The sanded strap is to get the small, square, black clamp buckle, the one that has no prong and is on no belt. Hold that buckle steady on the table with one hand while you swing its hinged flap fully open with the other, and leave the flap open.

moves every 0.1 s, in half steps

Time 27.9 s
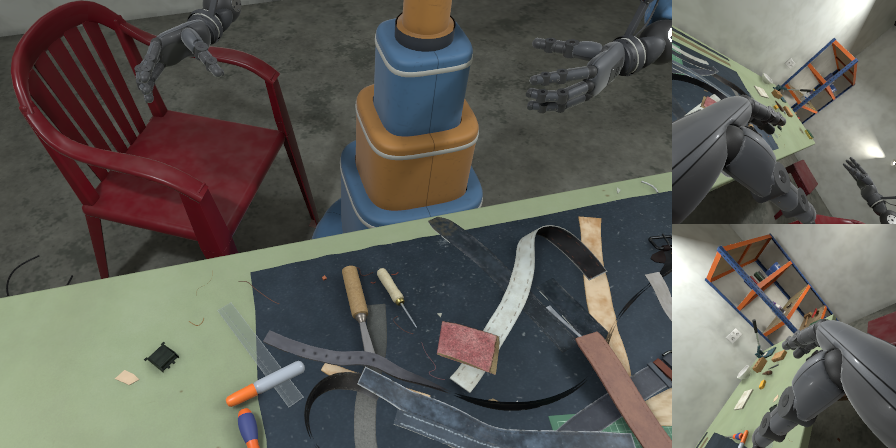C548 R434642457529516406405496470096t517487622i529606624m506607625r482607621e451582559 L580637454404508525525496597096t517513622i529394624m506393625r482393621e647589524

R500498502 L500498502
Rm500498500
Rm500481499r501490501
Rm500456486r504458495
Ri500499500m500445464r505437468
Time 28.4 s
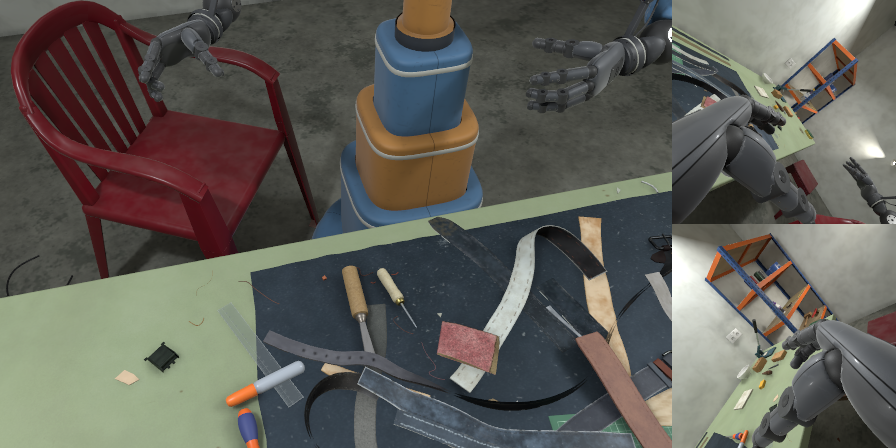C548 R434642457529516406405496470086t517487622i529606624m506574617r485578620e451582559 L580637454404508525525495597096t517513622i529394624m506393625r482393621e647589524

Rm500458457r504448448
Rm500481469r501476454
hold
Rm500498494r500500492
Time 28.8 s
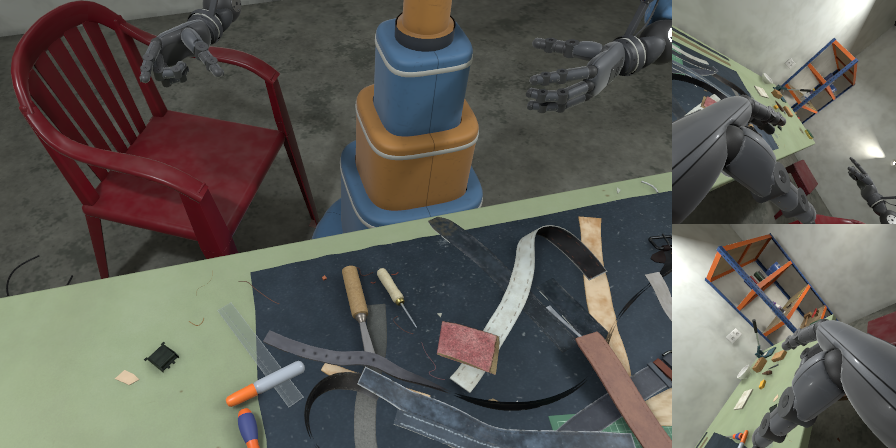C548 R434642457529516406405496470071t517487622i529605624m506544579r487540569e451582559 L580637454404508525525495597096t517513622i529394624m506393625r482393621e647589524

Rm500500495
Lm500502500
Lm500519499r501511502
Lm500544486r504542495
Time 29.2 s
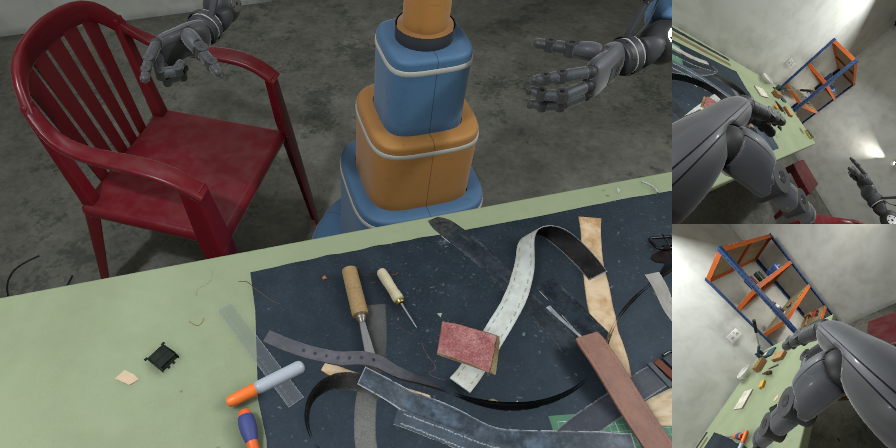C548 R434642457529516406405496470071t517487622i529605624m506544575r487540567e451582559 L580637454404508525525495597096t517513622i529394624m506399625r482395622e647589524

Li500501500m500555464r505563468
Lm500542457r504552450
Lm500519469r501524456
hold
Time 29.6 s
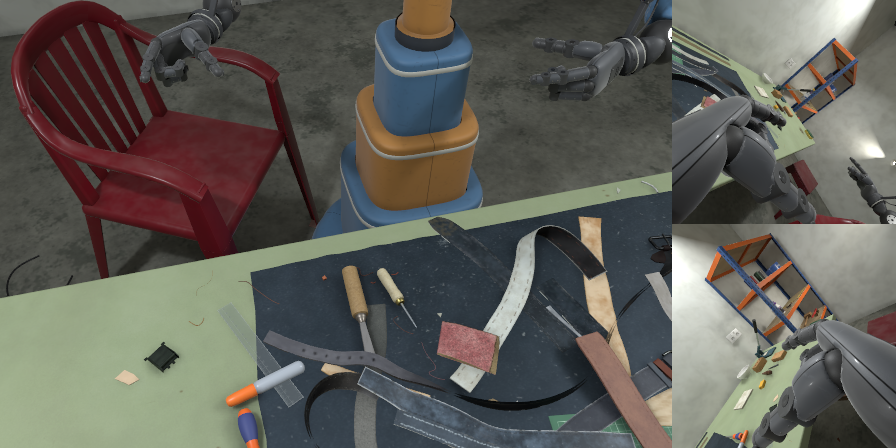C548 R434642457529516406405496470071t517487622i529605624m506544575r487540567e451582559 L580637454404508525525495597071t517513622i529395624m506456581r487460573e647589524

Lm500501494r500501493
Ri500499501 Li500501501m500500495r500499495
R500498498t500506502i499489502 L499498496498498498500t500494502i499511502r500499496
R500500490502498502500t500511502i498484502 L497498486493494497500t500489502i498516502
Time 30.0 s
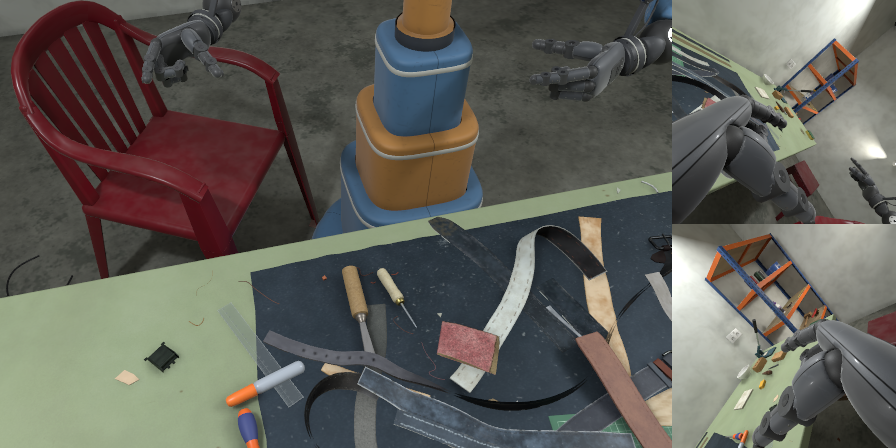C548 R434642457529516406405496470065t517490623i528598625m506544575r487540567e451583559 L580637453403509524524497597065t517510623i528402625m506456575r487460567e647589524

R500502480507496503500t500512501i499486500 L493498473489488494500t500488501
R500502469509494504500t500512500i500497499 L490500459486482490500t500488500i500503499
R500504459513492506500t500505500i500498500 L491500451483478487500t500497499i500502499
R500506447516490507500t500504500i500499500 L492500445483474483500t500496500i500502500
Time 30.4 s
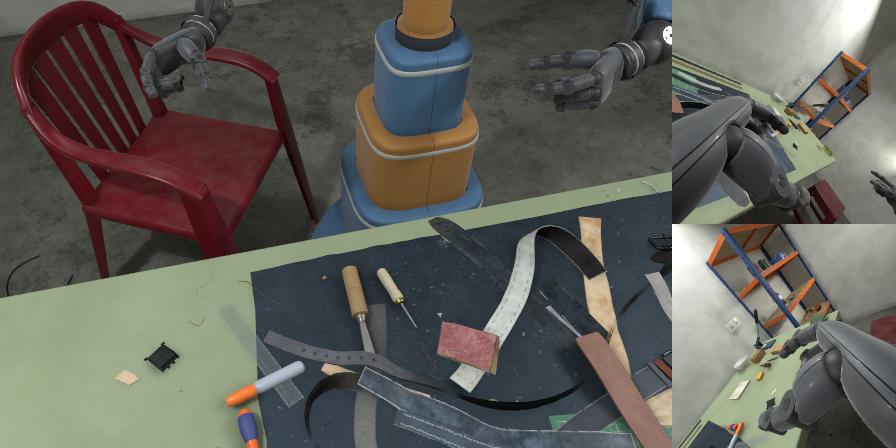C548 R434644448534525409407495464048t517502624i527589625m506544575r487540567e450584556 L578638443402519508509507599048t517498623i527411625m506456575r487460567e644590524

R501506439518488507500t500503500i500494500r500501499 L493500442482474481500t500493500i499507500m500500499r500500499
R500508437520488507500t500502500i500499500r500501500 L496504444484474479500t500498500i500501500m500500501r500501500
R500508437520488508500t500505500i500495500 L496506446488474478500t500495500i500505500m500500499r500500499
R500510437520486508500t499500500i500502500 L499508449489474476500t500502500i500498500m500500501r500500501
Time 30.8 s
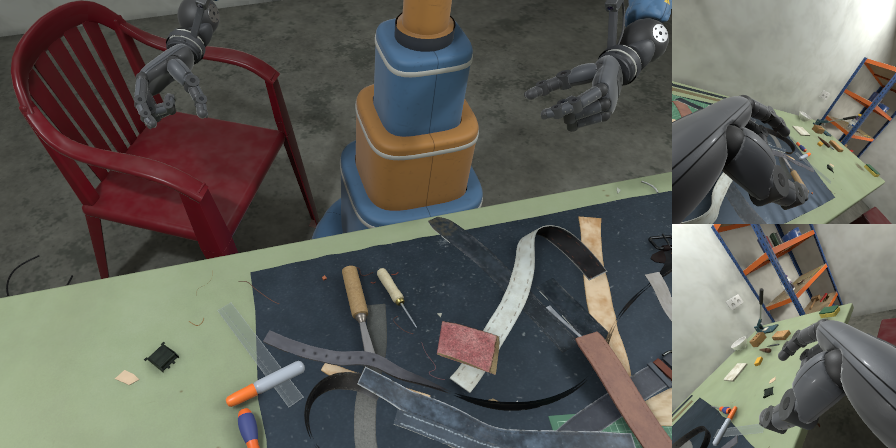C548 R434647434540540418411496455042t517506624i527585625m506544575r487541567e448587547 L577640429407535486492518598041t517493623i527415625m506456575r487460566e639593523

R502508435520486508500t500499500 L499510451491476473500i500498500
R502508435520488508500t500498500 L500512455495478472500
R502508435520488508500 L503514461500480469500t500501500
R502508435520488508500 L502516467504482467500
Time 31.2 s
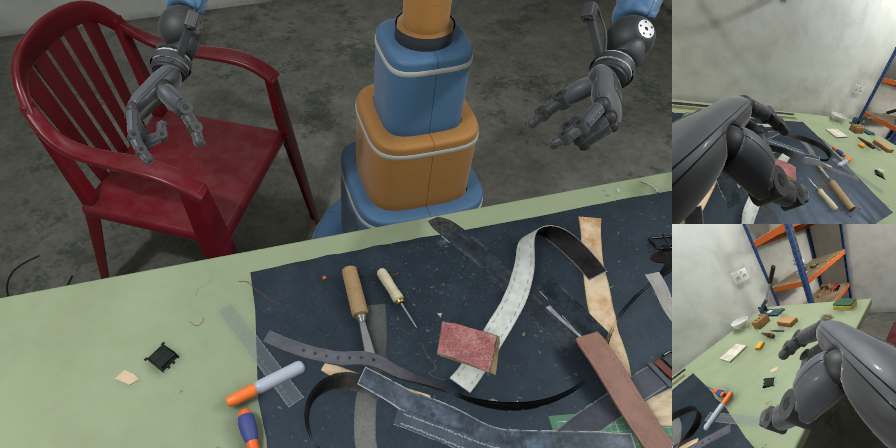C548 R435650421545552428416498446045t517505624i527588625m506544575r487541567e448591535 L577644420419551472482523596045t517495624i527413625m506456575r487460567e635593521

R500508435520488510500 L499520474506486466500
R502508435520488510500 L497522482508490468500
R502508435520488508500 L494522491513494469500
R502508435520488508500 L494524499516496468500
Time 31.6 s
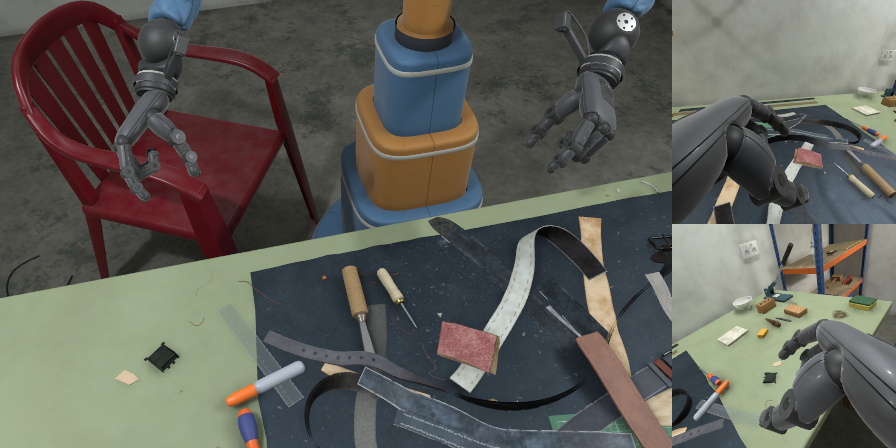C548 R435653404547567443422502437045t517505624i527588625m506544575r487541567e448594520 L576650415439574472480520596045t517495624i527412625m506456575r487460567e638588512

R502508436518488509500 L493524507520502468500
R503508440518488507500 L491522516521506470500
R502506447516490507500 L488520523522510474500
R502504455514492508500 L483518530522514478500e494444434
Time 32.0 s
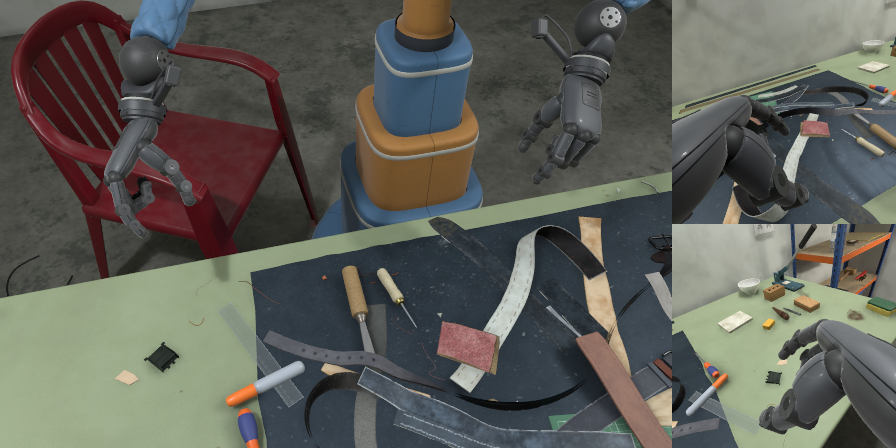C548 R435656391548576456427506431045t517505624i527588625m506544575r487541567e447591502 L574656419455589487488508599045t517495624i527412625m506456575r487460567e641577497

R501504463511492506500 L485512529521516480500e489448441
R502500469509494504500 L489506527517514485500e488458456
R502500479507496503500 L490502522514512489500
R501498486505496503500 L491500518509508494500
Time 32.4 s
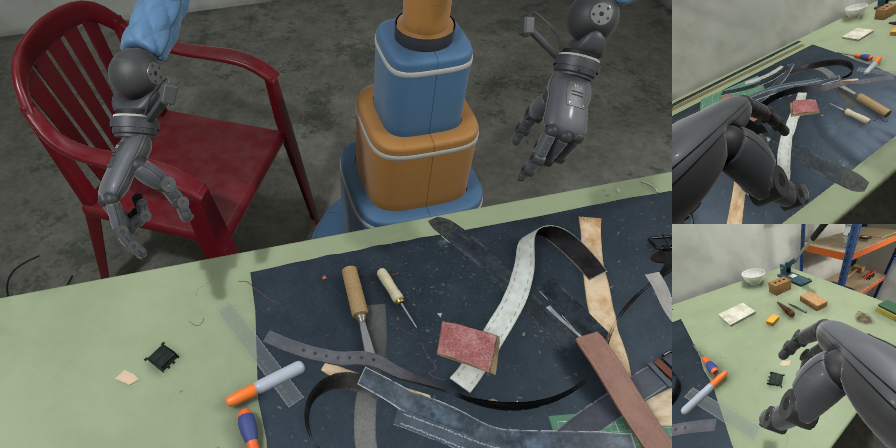C548 R435658385547580464430509429045t517505624i527588625m506544575r487541567e447588491 L572658424465594502498497600045t517495624i527412625m506456575r487460567e639568487

R501496494502498502500 L496500511506504497500
R502496500
hold
hold
hold
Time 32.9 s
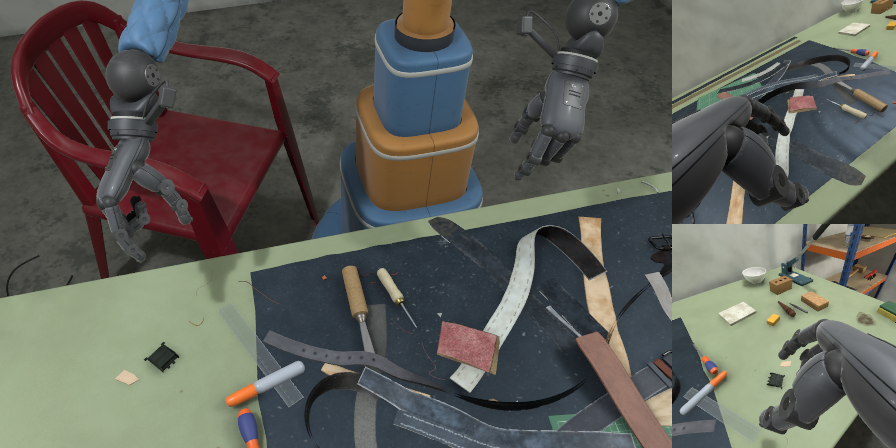C548 R435658384547581465431509428045t517505624i527588625m506544575r487541567e447587489 L572659425466594504499496600045t517495624i527412625m506456575r487460567e638566486

hold
L501496504
R503494506 L501494506
hold
R503494504
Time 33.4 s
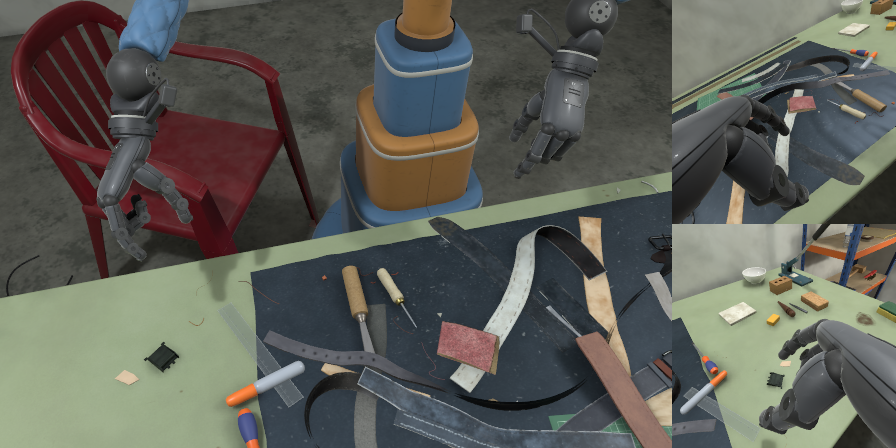C548 R435657384547581465431509428045t517505624i527588625m506544575r487541567e447587489 L572658425466594504499496600045t517495624i527412625m506456575r487460567e638566486

hold
hold
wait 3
R503494504e496508503 Le504502497
Re495512505
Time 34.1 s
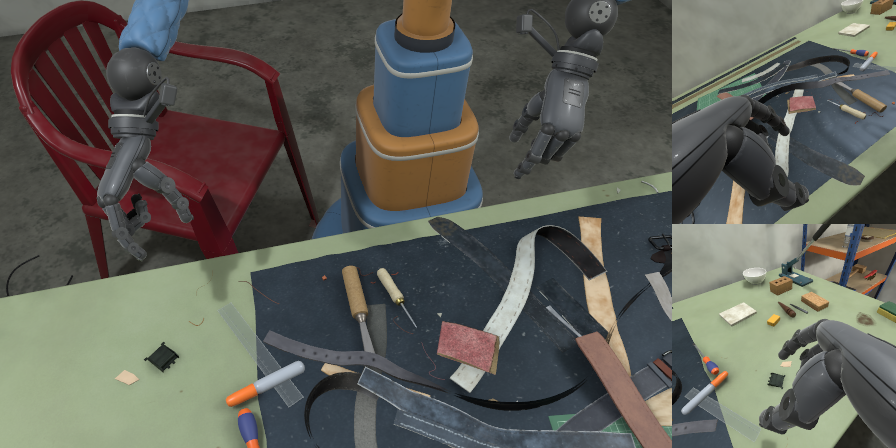C548 R436657384547581465431509428045t517505624i527588625m506544575r487541567e446588490 L572658425466594504499496600045t517495624i527412625m506456575r487460567e639567486

Re495514505 L503496504e507504495
Re497516505 L502494502e509504494
Re495520505 Le509506494
Re495522505 Le509508494
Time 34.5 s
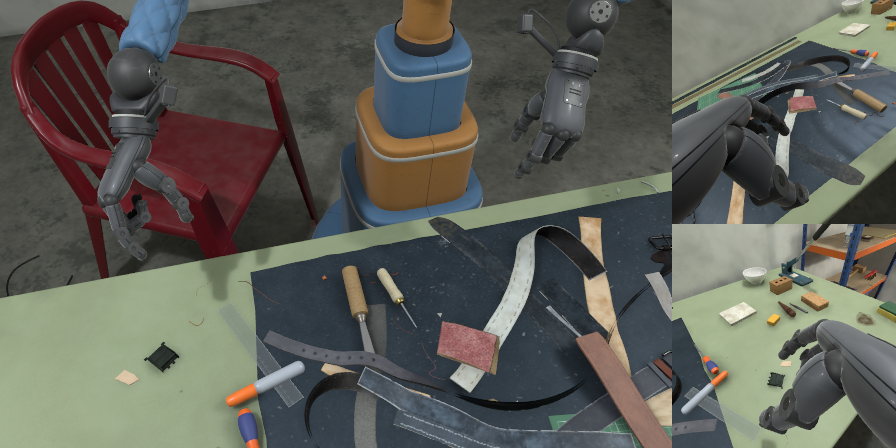C548 R436657384547581465431509428045t517505624i527588625m506544575r487541567e445592492 L572658425466594504499496600045t517495624i527412625m506456575r487460567e641568485

Re493524507 L500496502e509508494
Re493526507 Le511508492
Re493528505 Le513510493
Re491528506 Le513510493
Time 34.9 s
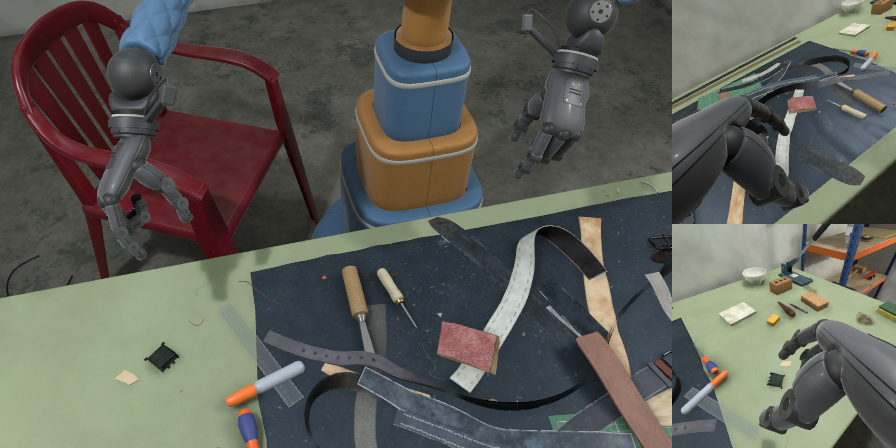C548 R436657384547581465431509429045t517505624i527588625m506544575r487541567e444598494 L572658425466594504499496600045t517495624i527412625m506456575r487460567e643570484

Re491530506 Le513510492
Re491532506 Le513512492
Re491534506 Le515514493
Re489534504 Le515512491
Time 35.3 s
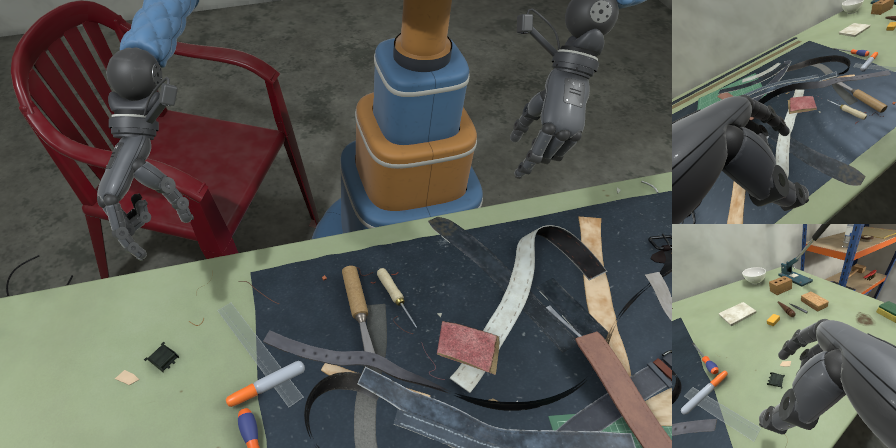C548 R436657385547581465431509428045t517505624i527588625m506544575r487541567e441605496 L572658425466594504499496600045t517495624i527412625m506456575r487460567e647573483

R502494502e488534502 Le513512492
Re490534502 Le513514493
Re490534502 Le513514493
Re490532500 Le513514492
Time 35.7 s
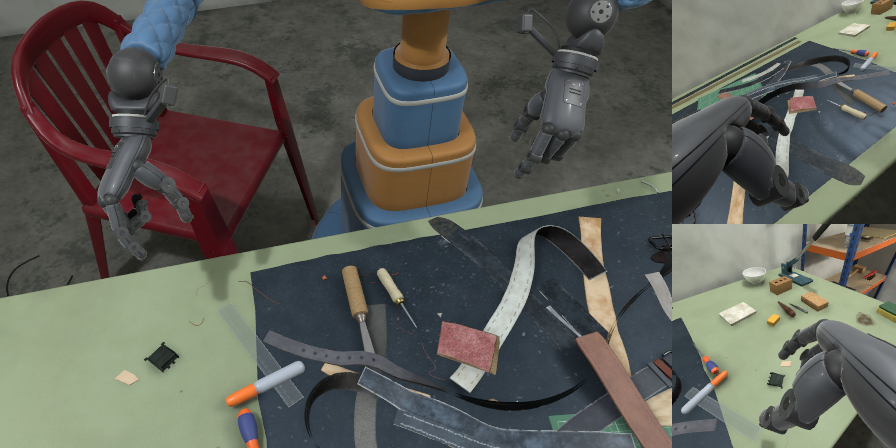C548 R436657384547581465431509428045t517505624i527588625m506544575r487541567e439613497 L572658425466594504499496600045t517495624i527412625m506456575r487460567e650576481

Re489532498 L500496502e511514494
Re489530498 Le511514494
Re489530498 Le511514494
Re489530496 Le511514492
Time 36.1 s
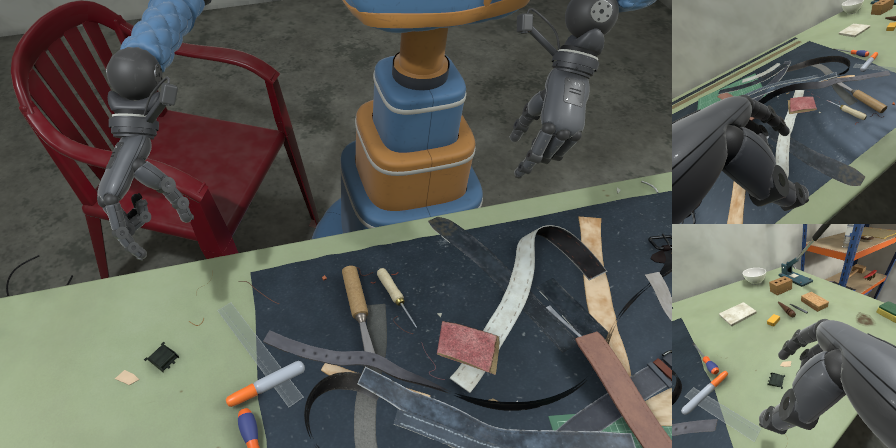C548 R436657384547581465431509428045t517505624i527588625m506544575r487541567e436620498 L572658425466594504499496600045t517495624i527412625m506456575r487460567e652580480

R500496502e489530496 Le511514492
Re489530494 Le509514494
Re491530494 Le509514494
Re491530494 Le509514494
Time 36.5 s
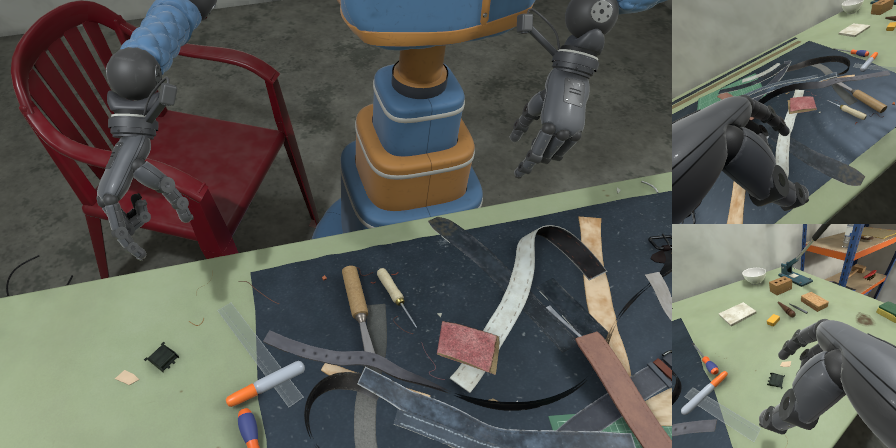C548 R436657384547581465431509428045t517505624i527588625m506544575r487541567e434627497 L572658425466594504499496600045t517495624i527412625m506456575r487460567e655583479

Re489528494 Le509514494
Re488528492 Le509514494
Re490528492 Le509514494
Re490528492 Le507514495
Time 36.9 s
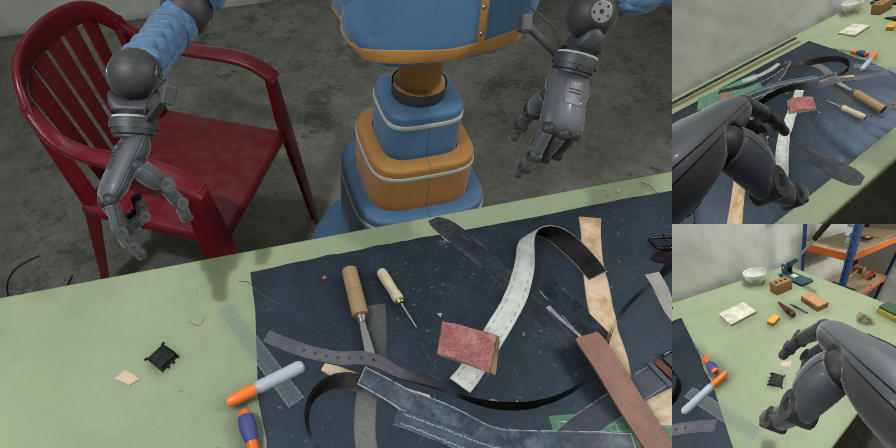C548 R436657384547581465431509428045t517505624i527588625m506544575r487541567e431633496 L572658425466594504499496600045t517495624i527412625m506456575r487460567e657587477

Re490528490 Le507516495
Re490528490 L501498504e507516493
Re490526490 Le507516493
Re490526490 Le507516493
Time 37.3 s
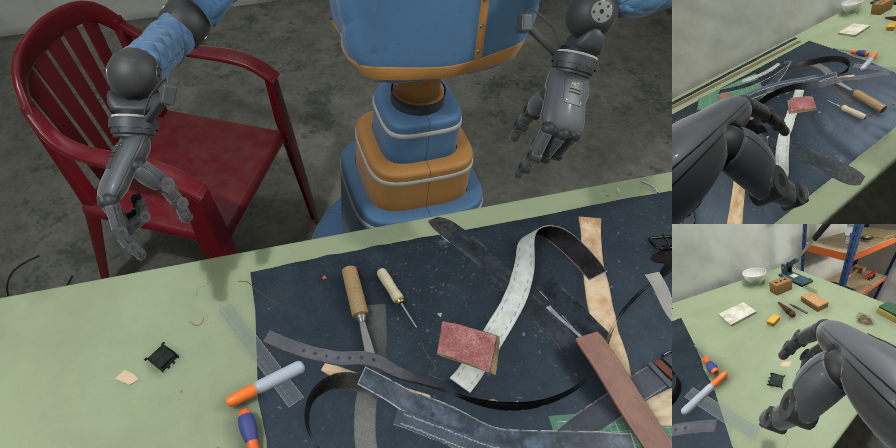C548 R436657384547581465431509428045t517505624i527588625m506544575r487541567e429639495 L572658425466594504499496600045t517495624i527412625m506456575r487460567e659590476

Re490526488 Le507514493
Re492520489 Le505512495
R501498504e494516491 Le503512495
R501498504e495514493 Le503510495
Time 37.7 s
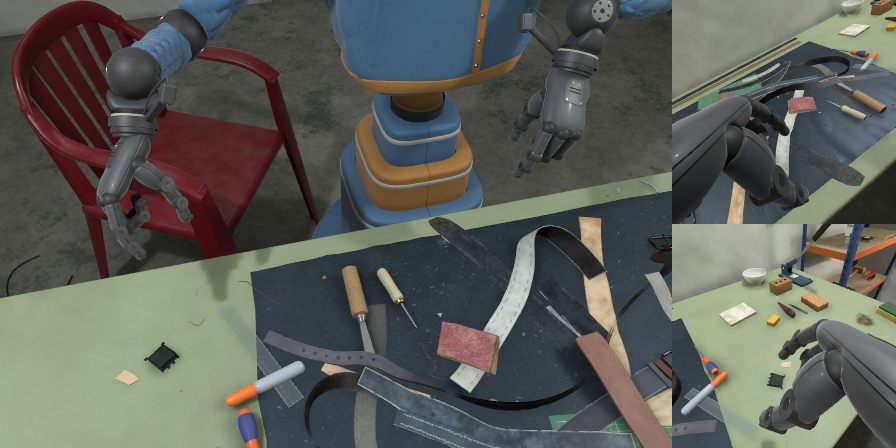C548 R436657384547581465431509428045t517505624i527588625m506544575r487541567e427644493 L572658425466594504499496600045t517495624i527412625m506456575r487460567e660593475

Re497512493 Le501510496
Re497510493 L502500502e502508498
Le499508496
hold
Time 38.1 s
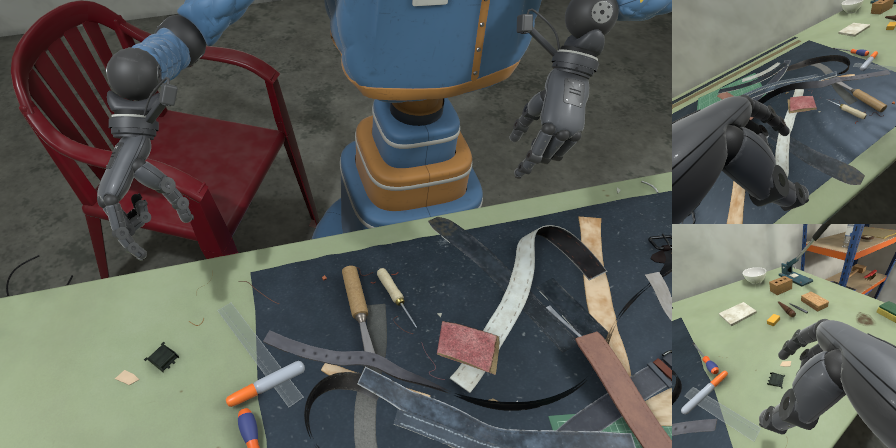C548 R436657384547581465431509428045t517505624i527588625m506544575r487541567e426647492 L572658425466594504499495600045t517495624i527412625m506456575r487460567e661595474

Re499504494 L500498502e500504498
hold
hold
hold
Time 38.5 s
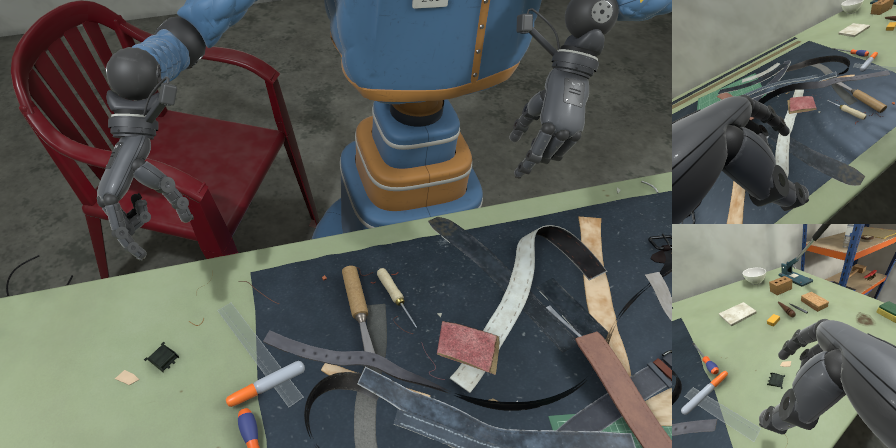C548 R436657384547581465431509428045t517505624i527588625m506544575r487541567e426647492 L572658425466594504499496600045t517495624i527412625m506456575r487460567e661595474

hold
R500500500
R497500493
R489500484
R478508470
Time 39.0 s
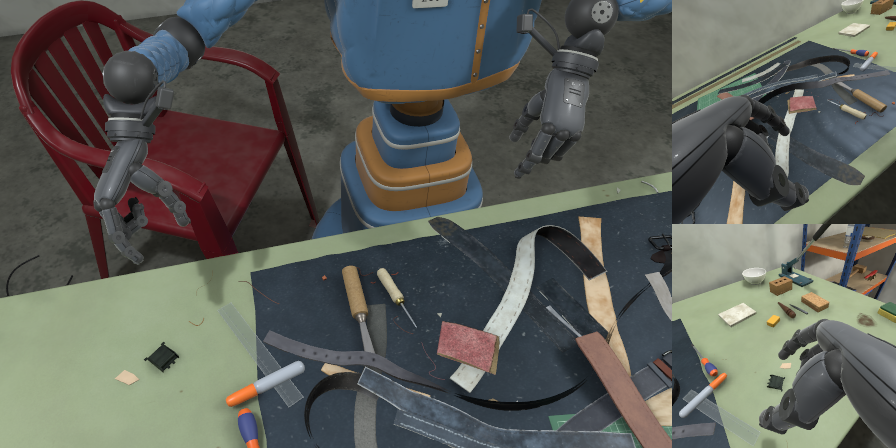C548 R434657382547581465431509428045t517505624i527588625m506544575r487541567e426647490 L572658425466594504499496600045t517495624i527412625m506456575r487460567e661595474

R472520458
R469540453
R469558453
R474572460
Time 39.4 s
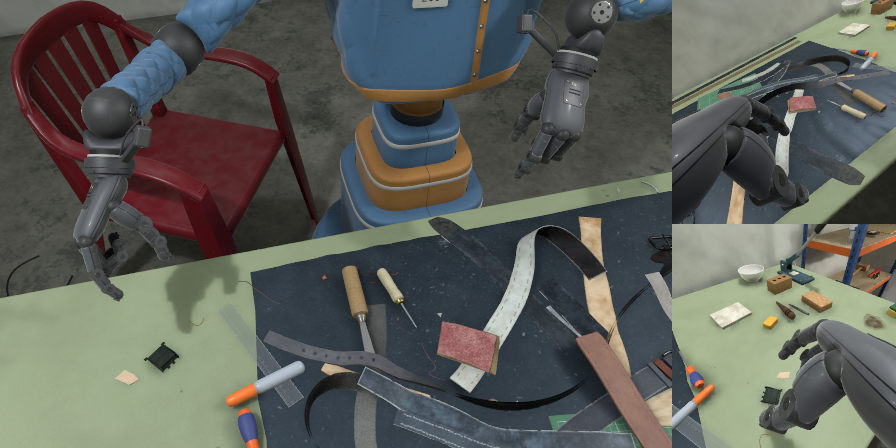C548 R427667372548581465431510428045t517505624i527588625m506544575r487541567e428645483 L572658425466594504499496600045t517495624i527412625m506456575r487460567e661595474

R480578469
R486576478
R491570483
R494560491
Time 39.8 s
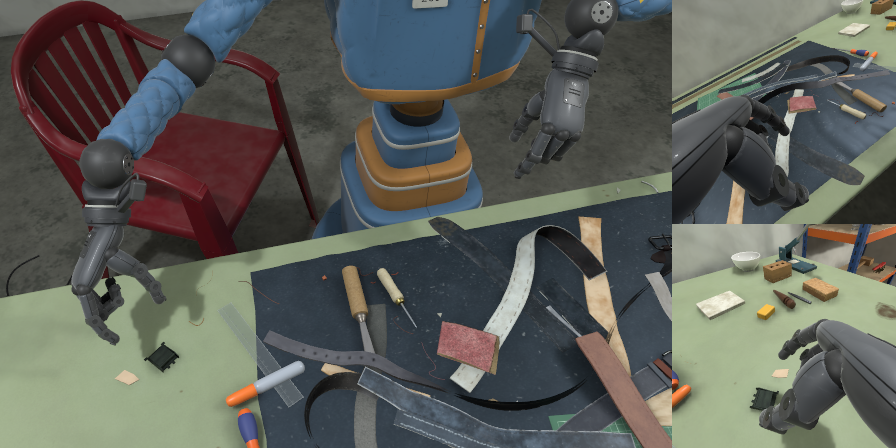C548 R423684366548581465431510428045t517505624i527588625m506544575r487541567e433648477 L572658425466594504499496600045t517495624i527412625m506456575r487460567e661595474

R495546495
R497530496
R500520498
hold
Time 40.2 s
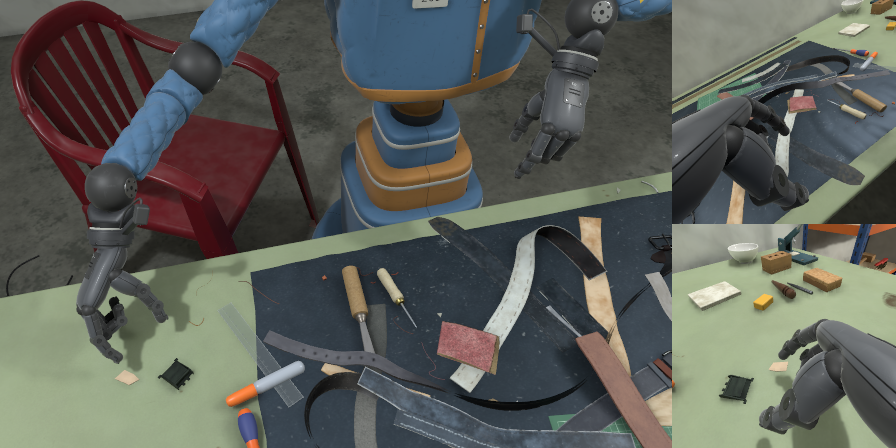C548 R422692364547581465431509428045t517505624i527588625m506544575r487541567e436650475 L572658425466594504499496600045t517495624i527412625m506456575r487460567e661595474

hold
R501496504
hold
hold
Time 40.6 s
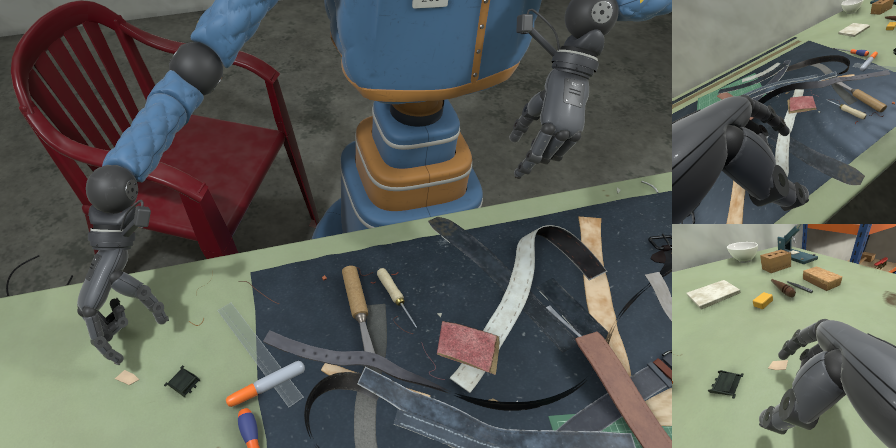C548 R422693364547581465431509428045t517505624i527588625m506544575r487541567e436650475 L572658425466594504499495600045t517495624i527412625m506456575r487460567e661595474

R502496502
R507496497t500504500i500495500
R515494491t500509500
R527494481t500509500i500495500
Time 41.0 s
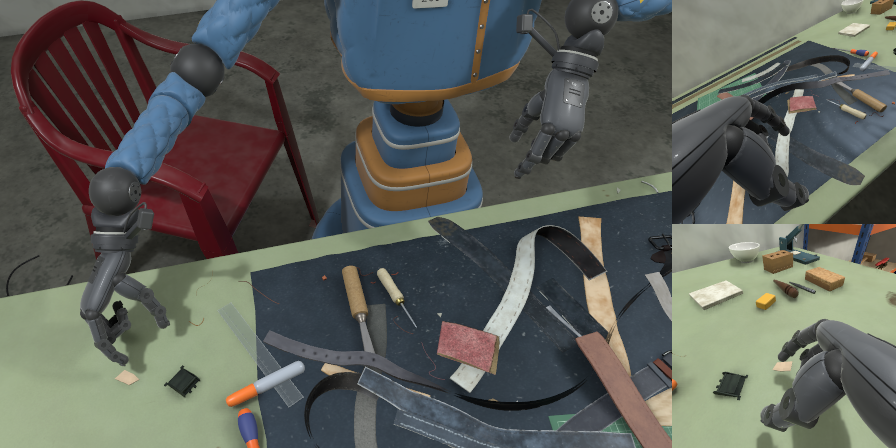C548 R424693362547581465431509428037t517510624i527584625m506544575r487541567e436650474 L572658425466594504499495600045t517495624i527412625m506456575r487460567e661595474

R539496470500498502500t500502500i500495500
R546500465500496502500t500501500i500495500
R548506463500496500500t500501500
R543512468
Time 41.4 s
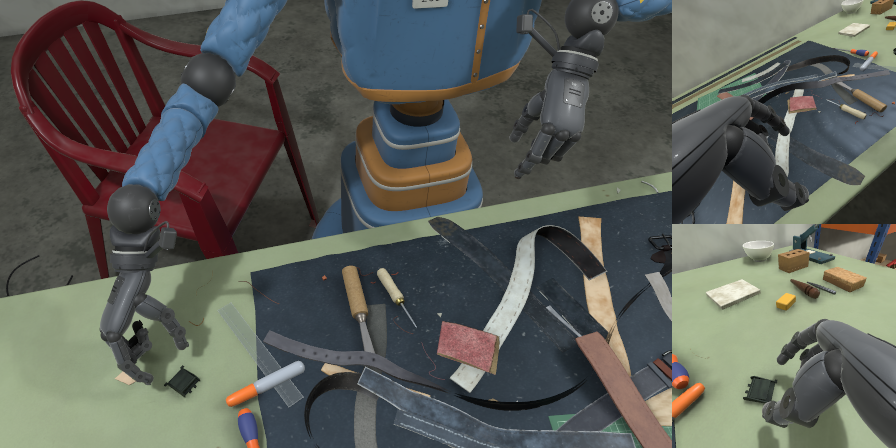C548 R434694354548581466433509427032t517513624i526579625m506544575r487541567e442650466 L572658425466594504499495600045t517495624i527412625m506456575r487460567e661595474

R536518475500498500500t500499500i500498500
R527520483500496500500t500505499i499493499m500500498r500500498
R518520488t500501500i500499500m500499500r500499500
R511516494i500502500m500500501
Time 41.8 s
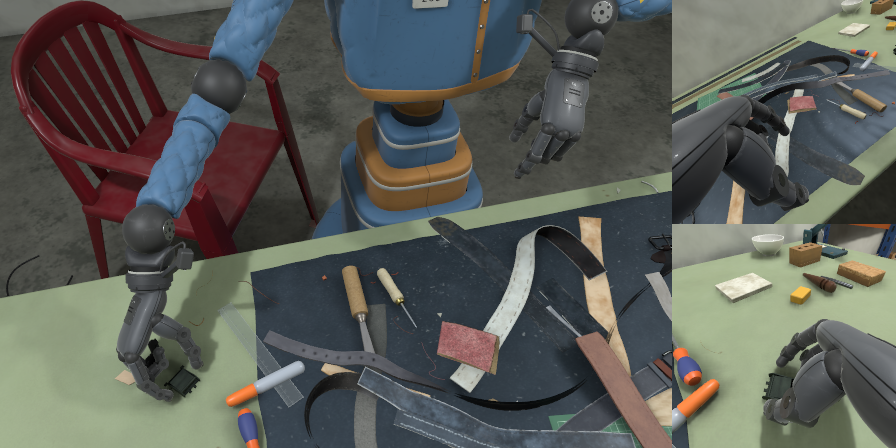C548 R439699350549581467434510425028t517515623i526575625m506543574r487540566e448650461 L572658425466594504499495600045t517495624i527412625m506456575r487460567e661595474

R507510497m500500501r500500501
R504504499
hold
R503500504
Ri500502501
hold
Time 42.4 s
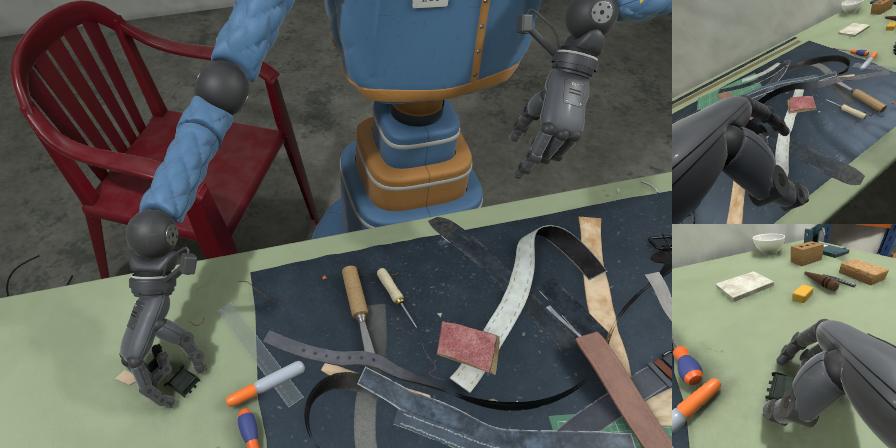C548 R440700349548581467434509425030t517514624i526577625m506544575r487540567e449650459 L572658425466594504499496600045t517495624i527412625m506456575r487460567e661595474

Rt500506500i500496500
R504498501i500494500
hold
Rt500505500i500494500
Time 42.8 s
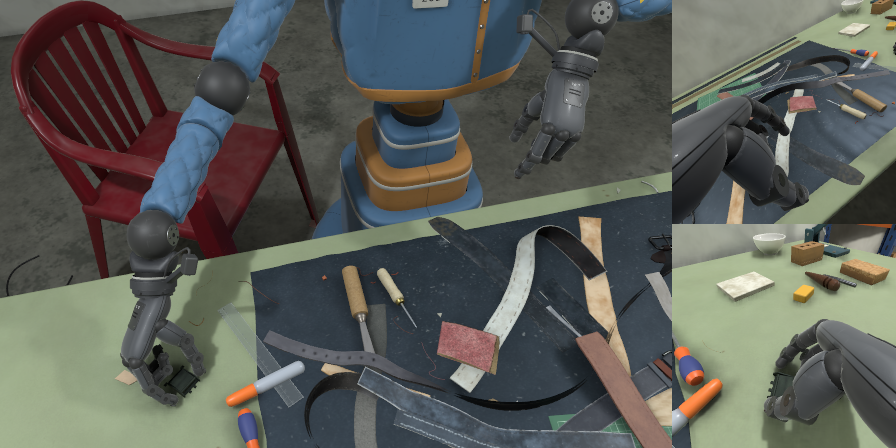C548 R440700349549581467434509425024t517518624i526572625m506544575r487540567e449650459 L572658425466594504499495600045t517495624i527412625m506456575r487460567e661595474

Ri499494500
Rt499505500i499494500
Rt499505500i499494500
Rt499506500i499494500
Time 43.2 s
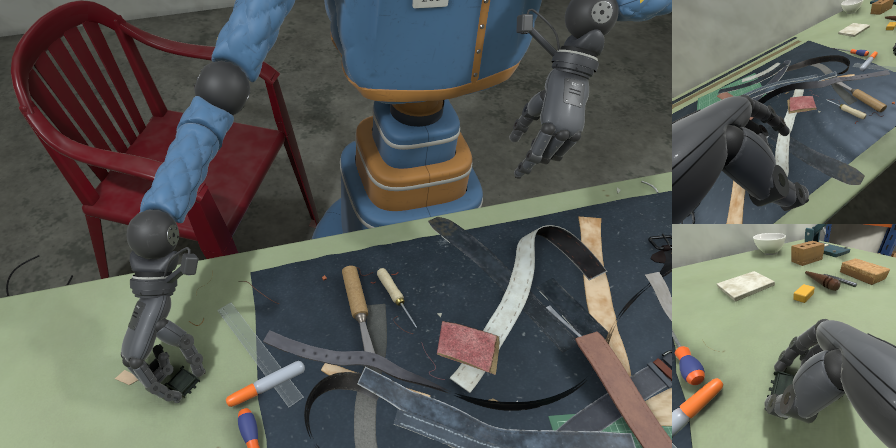C548 R441700349549581467434510425019t517520624i525567625m506544575r487540567e449649459 L572658425466594504499495600045t517495624i527412625m506456575r487460567e661595474

Rt500505499i500496499
Rt500511498i499491497m500500498r500500498
Rt501517496i499486495m500500497r500500497
Rt501519496i499485495m500500497
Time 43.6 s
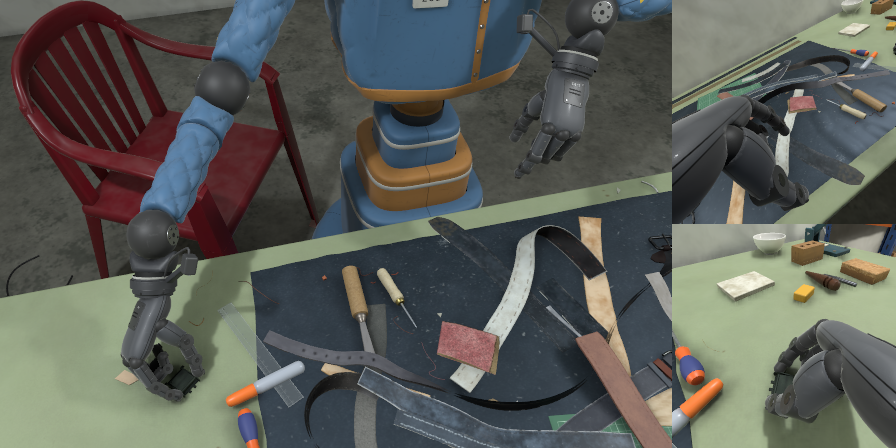C548 R441700349549581467434510425016t517521624i525564625m506544573r487540565e449649459 L572658425466594504499495600045t517495624i527412625m506456575r487460567e661595474

R501496504t501520495i499484494m500500497r500500497
R501492504m500500497r500500497
R499488504t502518496m500500497r500500497
R498482502t504515497i499485496m500500497r500500497
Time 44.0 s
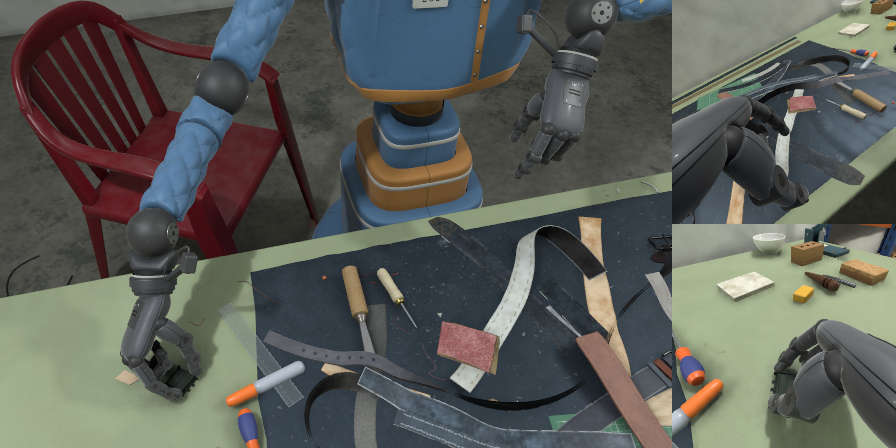C548 R440699349549581467434510426015t515523624i525565625m506544569r487540561e449650460 L572658425466594504499495600045t517495624i527412625m506456575r487460567e661595474

R500482502t504510498i499490497m500500497r500500497
Rt504508499i499491498m500500497
Rm500500497r500501498
Rm500501498
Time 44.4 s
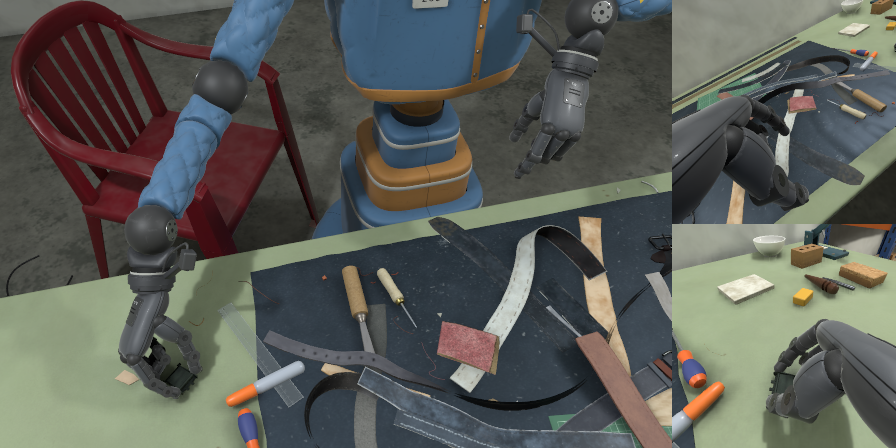C548 R440698349548581467434509426017t517522624i525565625m506544565r487541558e448650460 L572658425466594504499495600045t517495624i527412625m506456575r487460567e661595474

Rr500501499
R503496507
R506494519
R506494533
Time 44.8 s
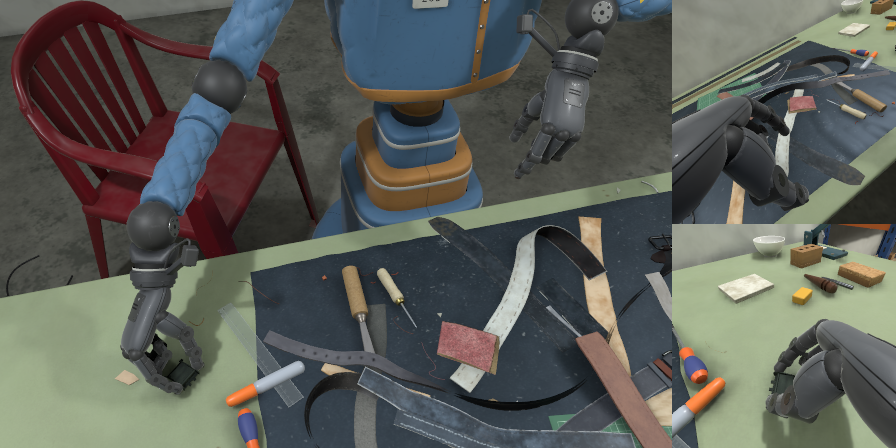C548 R441698351548581467434509426017t517522624i525565625m506545565r487542558e448651462 L572658425466594504499495600045t517495624i527412625m506456575r487460567e661595474

R509496547500498500500
R513496561500496500500
R518494572500496500500t502510498r500501500
R523494579500494500500t502512498i499489497m500500499r500501499e470520577
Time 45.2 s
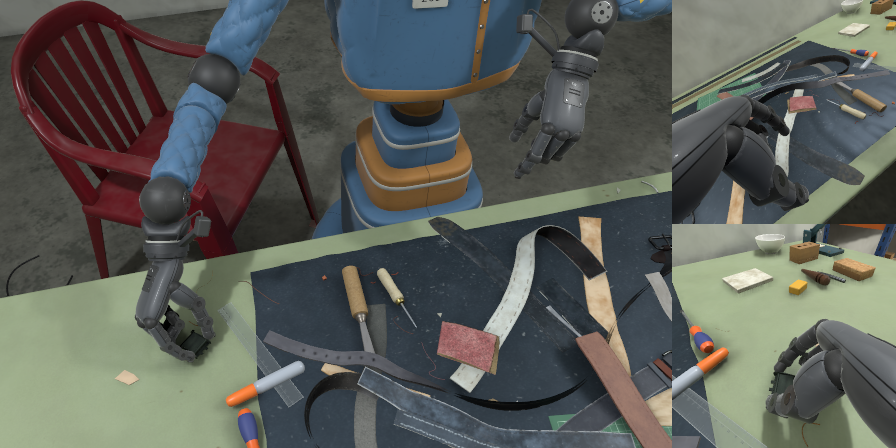C548 R444697365549581468436509424017t517522624i525565625m506545565r487542557e442656476 L572658425466594504499495600045t517495624i527412625m506456575r487460567e661595474

R528496582500494500500t502514497i499487496e472514577
R532496582500492498500t503515497i499485495e480512577
R536496583500492498500t503517496i499484494
R541496580500492500500t503518496i498482494
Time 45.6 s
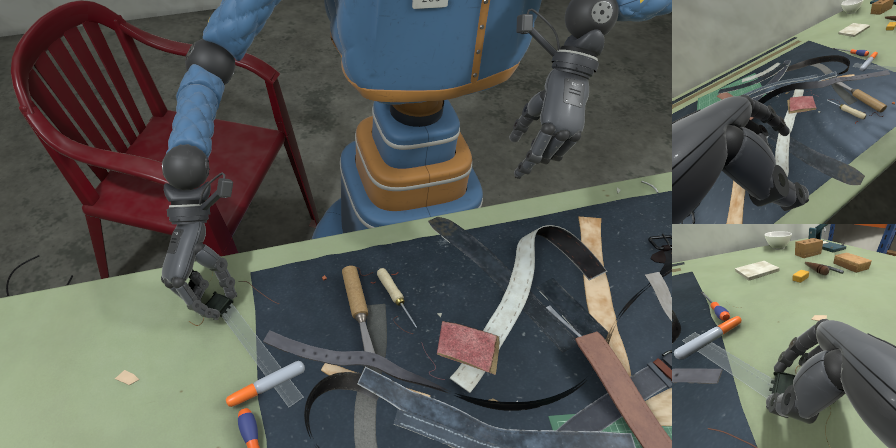C548 R451697384551581471440509421016t516522624i525565625m506545564r486543557e438660494 L572658425466594504499495600045t517495624i527412625m506456575r487460567e661595474

R547496575500492500500
R554496571500492500500i499483494
R559498566500490500500t504518496
R564498559502490498500
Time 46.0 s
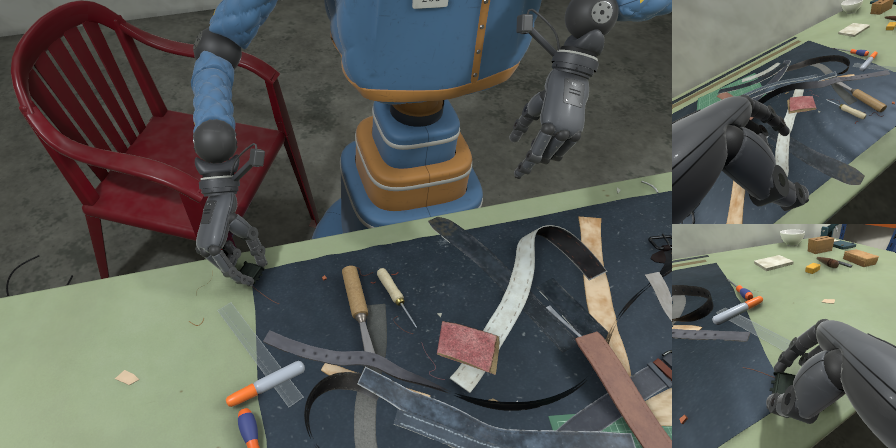C548 R462697397552581473444508418016t516522624i525565625m506545564r486543557e439662508 L572658425466594504499495600045t517495624i527412625m506456575r487460567e661595474

R571496554502490498500t504516497i499485495
R576496547500490500500t504511498i499490497
R580498538500490500500t503509499i499492498
R582498527500490500500
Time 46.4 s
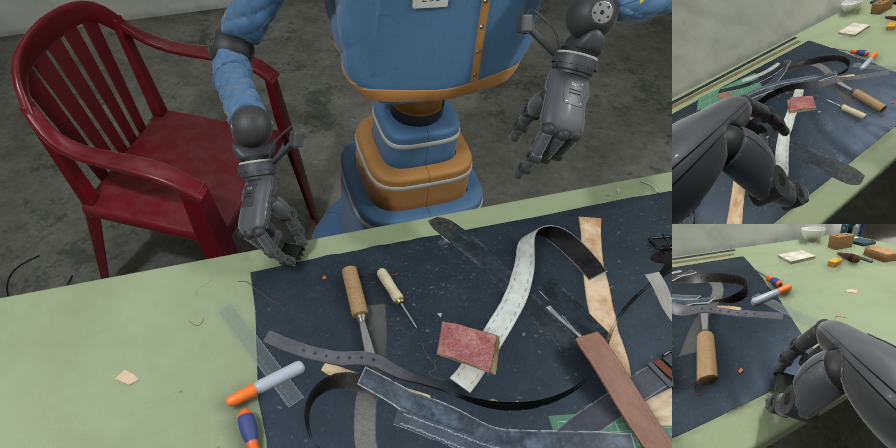C548 R478697407554581477450509414017t517522624i525565625m506545564r486543557e444665515 L572658425466594504499495600045t517495624i527412625m506456575r487460567e661595474

R585498521500490500500
R588498514500490500500e532520486
R589498506500490500500e534520477
R587498500500490498500
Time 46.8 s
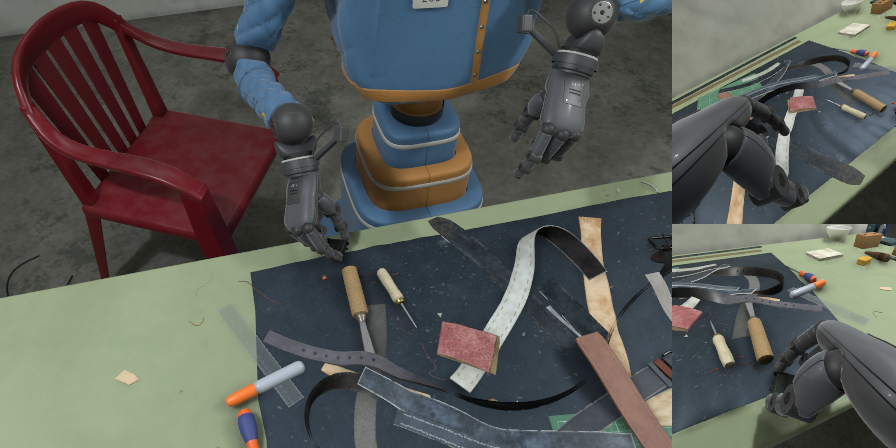C548 R500697410555581482458509410017t517522624i525565625m506545564r486543557e452670514 L572658425466594504499496600045t517495624i527412625m506456575r487460567e661595474

R586496494500490498500
R586498490500490500500
R587500486500488500500
R582500483500488500500
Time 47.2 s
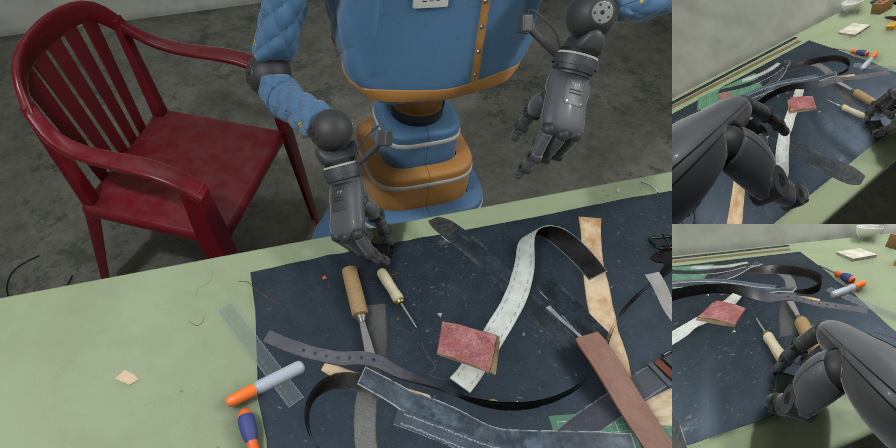C548 R520698407557581487465509407017t517522624i525565625m506545564r486543557e463674506 L572658425466594504499495600045t517495624i527412625m506456575r487460567e661595474

R576500480500490500500t502510498i499490497
R566500482500490500500t502509498
R558500483500490500500
R546500483500494500500
